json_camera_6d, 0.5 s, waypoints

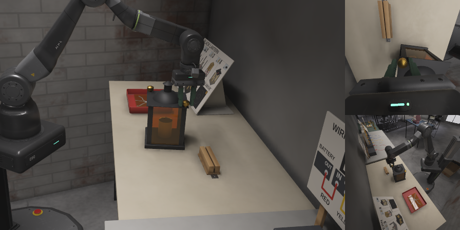R 50 -46 1409, -7 91 42, -96 4 -26, 33. Base. Camera 738, 8 -91 -42
{"arm": {"position": [0.050, -0.046, 1.409], "rotation": [0.259, 0.419, -0.870, -0.963, 0.044, -0.265], "gripper": 0.033}, "base": [0.000, 0.000, 0.000]}

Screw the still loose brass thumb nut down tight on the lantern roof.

{"arm": {"position": [0.050, -0.046, 1.409], "rotation": [0.273, 0.419, -0.866, -0.959, 0.047, -0.280], "gripper": 0.000}, "base": [0.000, 0.000, 0.000]}
